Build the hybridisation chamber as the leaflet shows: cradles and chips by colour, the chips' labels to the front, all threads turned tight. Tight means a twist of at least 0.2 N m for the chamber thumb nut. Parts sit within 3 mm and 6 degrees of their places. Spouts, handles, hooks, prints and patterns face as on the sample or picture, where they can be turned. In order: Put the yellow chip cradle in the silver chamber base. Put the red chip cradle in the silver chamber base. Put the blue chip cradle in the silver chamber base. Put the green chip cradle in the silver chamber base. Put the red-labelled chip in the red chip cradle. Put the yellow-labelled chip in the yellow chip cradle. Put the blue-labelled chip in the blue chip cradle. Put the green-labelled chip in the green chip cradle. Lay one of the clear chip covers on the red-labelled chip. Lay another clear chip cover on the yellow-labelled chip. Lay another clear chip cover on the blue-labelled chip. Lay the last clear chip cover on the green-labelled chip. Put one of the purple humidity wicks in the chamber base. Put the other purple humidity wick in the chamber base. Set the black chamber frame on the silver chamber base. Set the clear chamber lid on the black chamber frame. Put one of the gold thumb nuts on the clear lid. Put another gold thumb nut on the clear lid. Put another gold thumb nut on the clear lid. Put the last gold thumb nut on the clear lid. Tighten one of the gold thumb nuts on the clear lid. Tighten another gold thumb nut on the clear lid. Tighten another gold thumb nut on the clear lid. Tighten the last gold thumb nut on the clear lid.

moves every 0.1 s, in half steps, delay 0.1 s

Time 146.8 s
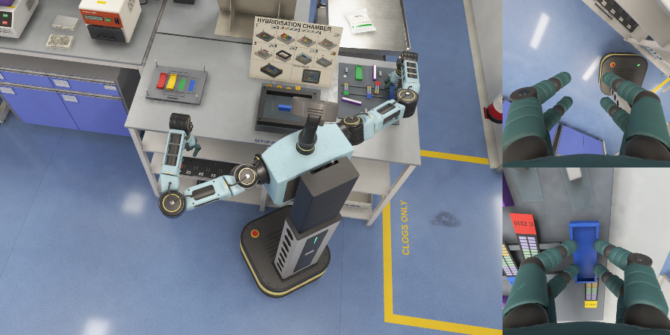C561 R686904587500600500599500484017t519482631i519516631m481516632r481483631e665837514 L441871472500600500590500544038t519527631i519473631m481473631r481527631e438836398

Rt500499500i500497500m500497500r500500499
Rt500503499i500494498m500494498r500506498
Rt500506498i500490496m500490496r500510496
hold
Ri500491496
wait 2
R500492497
R500482497
R500462497
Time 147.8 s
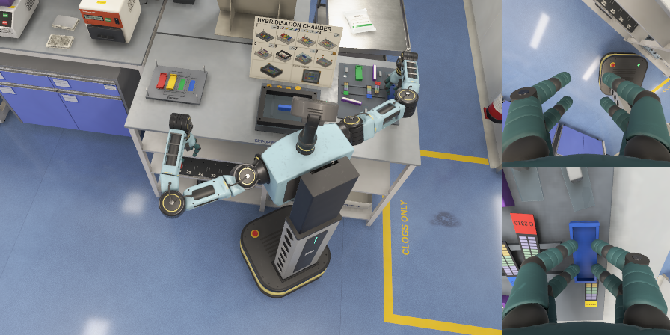C561 R686904587500600500599500484016t519482631i519514632m481514632r481483631e665837514 L441871472500600500590500544038t519527631i519473631m481473631r481527631e437836398

R497442498
R491418496
R479404494
R446414489
R411436485
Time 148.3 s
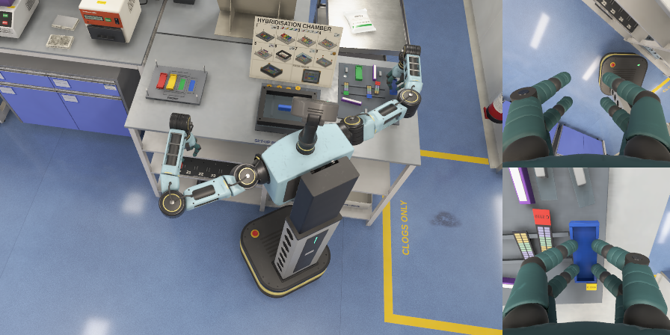C561 R684891587500600500599500484016t519482631i519514632m481514632r481483631e666834512 L441871472500600500590500544038t519527631i519473631m481473631r481527631e438836398

R385460480
R373476479
R368488475
R368492475
R367494477
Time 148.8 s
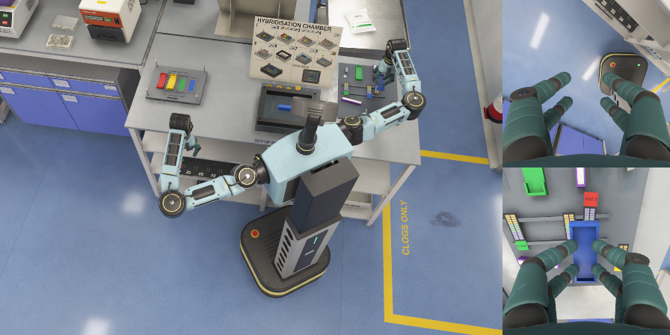C561 R662882583501600501599499484016t519482631i519514632m481514632r481483631e669831507 L441871472500600500590500544038t519527631i519473631m481473631r481527631e437836398

R367494477
R376498478
R390502479
R419510484
R447516487
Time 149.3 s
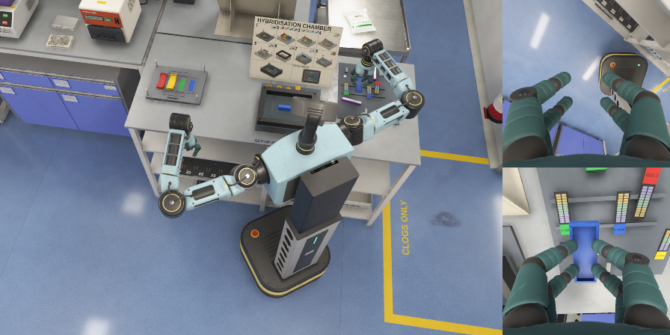C561 R635881579501600500599499484016t519482631i519514632m481514632r481483631e667832510 L441871472500600500590500544038t519527631i519473631m481473631r481527631e437836398

R473514492
R488508496
R497502498
hold
hold
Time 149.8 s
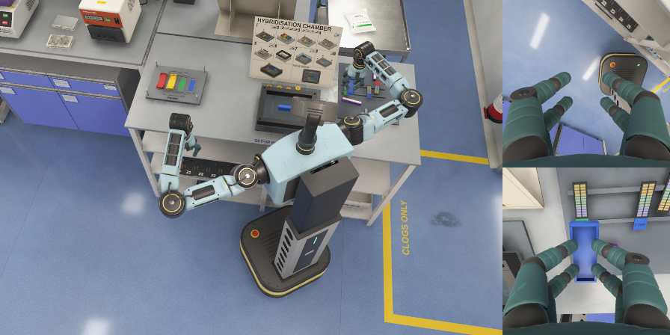C561 R628883578500600500599500484016t519482631i519514632m481514632r481483631e667833511 L441871472500600500590500544038t519527631i519473631m481473631r481527631e438836398

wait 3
R504498498
hold
R501498498
hold
hold
B501501504
B502502515
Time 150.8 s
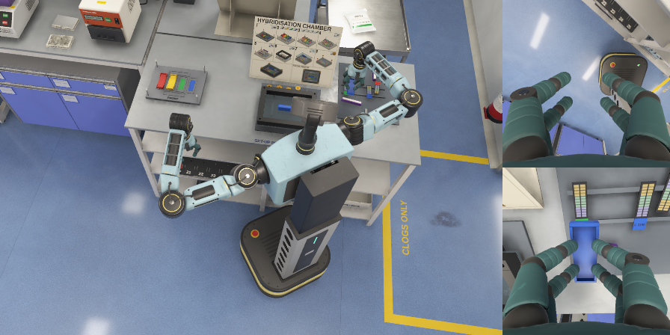C561 R629883578500600500599500484016t519482631i519514632m481514632r481483631e666833512 L441871472500600500590500545038t519527631i519473631m481473631r481527631e437836398

B504505530
B505507545
B507509557
B508511565
B509512569
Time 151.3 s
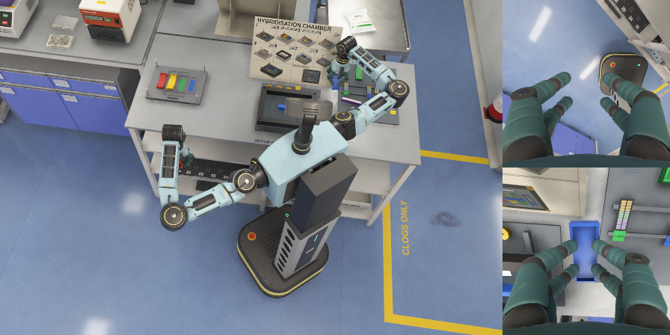C561 R606884586500600500600500498016t519482631i519514632m481514632r481483631e652833525 L434871457500600500583500556038t519527631i519473631m481473631r481527631e440836383

B508511568
B507510564
B507509555
B506507544
B504505529
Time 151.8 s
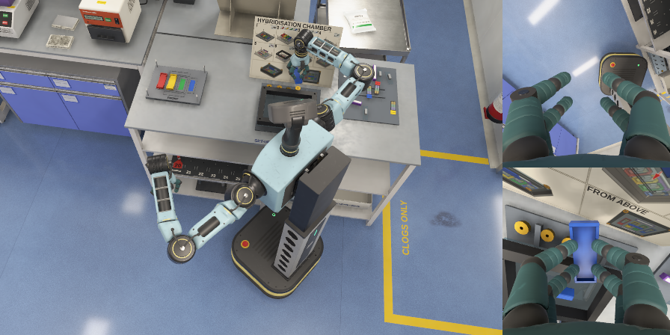C561 R560883593500600500598500522016t519482631i519514632m481514632r481483631e620833546 L425871425500600500567500574038t519527631i519473631m481473631r481527631e450836356

B501503514
B501501509
B504501518
B507502534
B509503549
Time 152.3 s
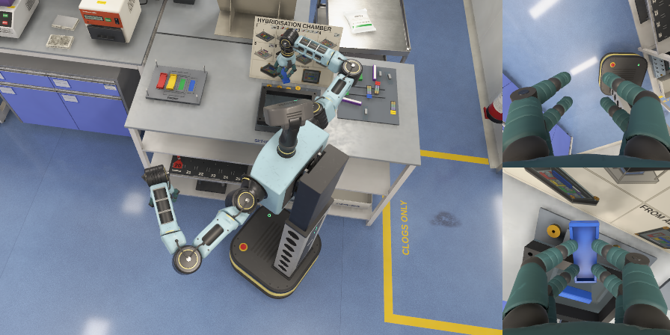C561 R544883594499600500595501531016t519482631i519514632m481514632r481483631e605833553 L425871414500600500560500580038t519527631i519473631m481473631r481527631e456836346

B511503560
B513504566
B513504569
B513504568
B512504562
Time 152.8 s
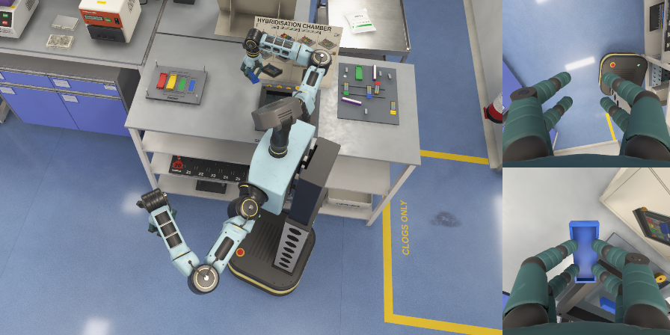C561 R504883591500600500586500551016t519482631i519514632m481514632r481483631e576833564 L426871390500600500541500591038t519527631i519473631m481473631r481527631e471836331

B510504553
B508503541
B505501526
B502500510
hold
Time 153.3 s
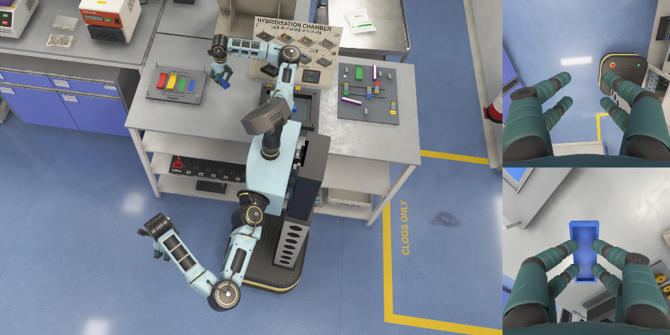C561 R472883582500600500576500565016t519482631i519514632m481514632r481483631e547833568 L431871370500600500524500597038t519527631i519473631m481473631r481527631e486836320

hold
hold
hold
R493500500
R485500503
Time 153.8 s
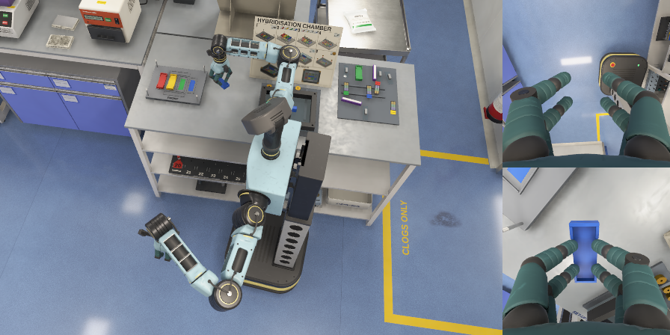C561 R472883582500600500576500565016t519482631i519514632m481514632r481483631e547833568 L432871370500600500524500597038t519527631i519473631m481473631r481527631e486836320

R468502509500504500500
R450502512500510500500
R429504517502528501500
R414504520502548501500
R409506521502564501500
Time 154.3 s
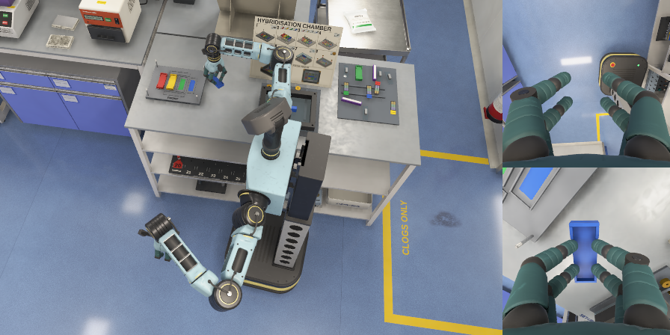C561 R462884585500600500582500558016t519482631i519514632m481514632r481483631e534839570 L432871370500600500524500597038t519527631i519473631m481473631r481527631e486836320

R410506522502572501500
R413510522502576501500
R414514520502576501500
R421530518503572500500
R431544515503562500500
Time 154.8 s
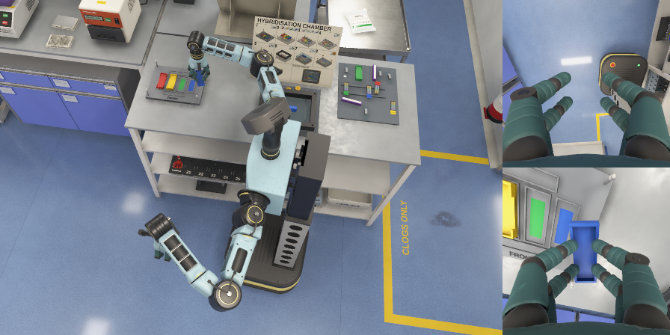C561 R445886590500600499599500514016t519482631i519514632m481514632r481483631e517843568 L432871370500600500524500597038t519527631i519473631m481473631r481527631e486836320

R454550510502542501500
R476544505
R494528501
R500512500
hold
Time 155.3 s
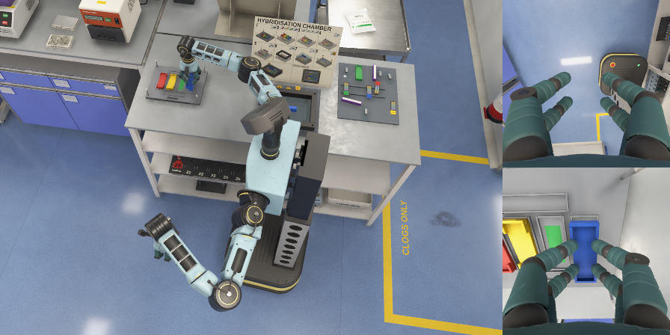C561 R435895592500600499599500485016t519482631i519514632m481514632r481483631e506846564 L432871370500600500524500597038t519527631i519473631m481473631r481527631e486836320

hold
hold
R501508498506500499500
R502516497508498499500
R502522497508498499500
R502522497506500499500
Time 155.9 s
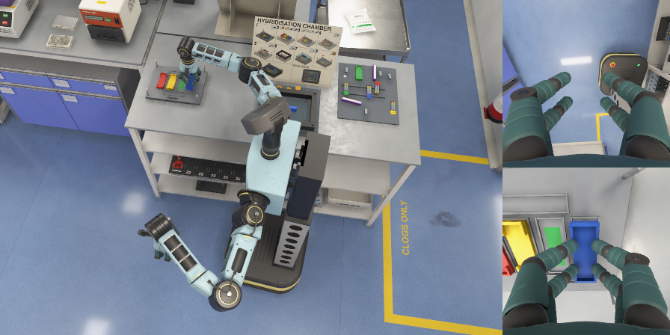C561 R435897592500600503599500486016t519482631i519514632m481514632r481483631e507847564 L432871370500600500524500597038t519527631i519473631m481473631r481527631e486836320

R502516497
R501510496
R502506497497500500500
R501504498494500501500
R502504501493500502500
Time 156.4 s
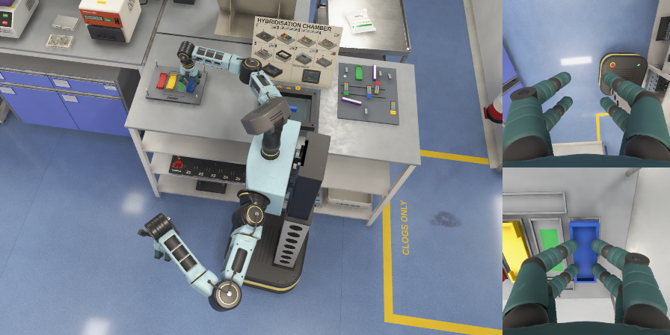C561 R435901591501600504599500486016t519482631i519514632m481514632r481483631e507848564 L432871370500600500524500597038t519527631i519473631m481473631r481527631e486836320

R502504501493500502500
hold
hold
hold
Rt500506498m500491496
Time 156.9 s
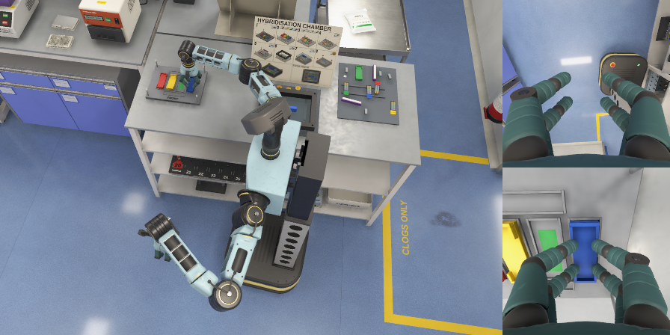C561 R435901591500600500599500486016t519483631i519515631m481515631r481483631e507848563 L432871370500600500524500597038t519527631i519473631m481473631r481527631e486836320

Rt500504498i500495497m500495497r500507497
Rt500499499i500502499m500502499r500500499
Rt500496500i500507500m500506500r500496500
R503498500i500507500m500507500r500495500
hold
Rm500503500
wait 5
R503482500t500499500i500501500m500501500r500499500
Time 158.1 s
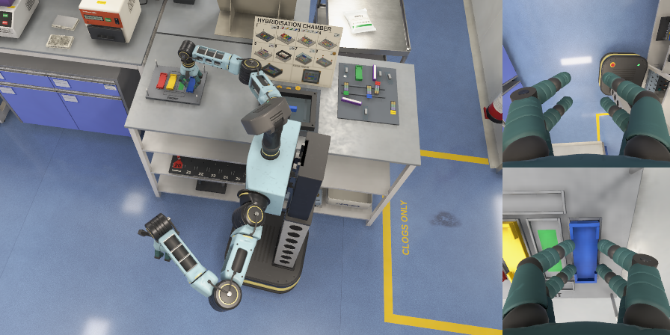C561 R435901591500600500599500486027t519479631i519522631m481522631r481478631e507848564 L432871370500600500524500597038t519527631i519473631m481473631r481527631e486836320

R503464500
R504436498t500499500
R512418497
R543414490
R578424484
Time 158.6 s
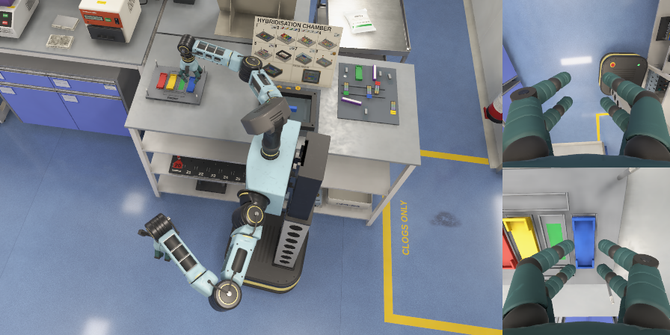C561 R436891591499600500599501486029t519478631i519523631m481522631r481477631e507846564 L432871370500600500524500597038t519527631i519473631m481473631r481527631e486836320

R608448477
R623468473
R621484474
R608494474
R581506479
